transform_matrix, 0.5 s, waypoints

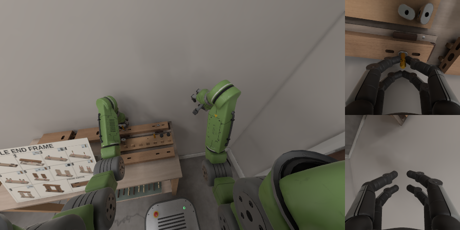R 540 -237 1175, 70 -6 -71, 58 63 52, 18, tips 18 -17 146, 18 17 146, -18 17 147, -18 -17 147. L 635 243 939, 21 2 -98, -10 100 0, 5, tips 19 11 145, 18 -10 145, -18 -5 144, -18 5 144. Base. Camera 111 -14 1586, 65 -11 -75, -17 -98 0
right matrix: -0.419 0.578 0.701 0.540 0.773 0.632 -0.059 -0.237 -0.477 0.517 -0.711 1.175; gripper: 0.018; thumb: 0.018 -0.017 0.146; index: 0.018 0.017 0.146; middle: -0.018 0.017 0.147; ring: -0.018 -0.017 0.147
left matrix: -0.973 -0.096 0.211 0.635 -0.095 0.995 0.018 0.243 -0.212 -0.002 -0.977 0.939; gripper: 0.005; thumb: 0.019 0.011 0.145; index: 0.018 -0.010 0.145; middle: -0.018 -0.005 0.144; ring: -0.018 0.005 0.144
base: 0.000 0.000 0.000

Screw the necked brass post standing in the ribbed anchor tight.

right matrix: -0.419 0.578 0.701 0.539 0.773 0.632 -0.058 -0.237 -0.476 0.517 -0.711 1.176; thumb: 0.018 -0.017 0.147; index: 0.018 0.017 0.147
left matrix: -0.488 0.866 0.107 0.626 0.847 0.499 -0.182 0.228 -0.211 0.002 -0.977 0.938; gripper: 0.000; thumb: 0.019 -0.011 0.133; index: 0.018 0.022 0.126; middle: -0.018 0.022 0.126; ring: -0.018 -0.023 0.126
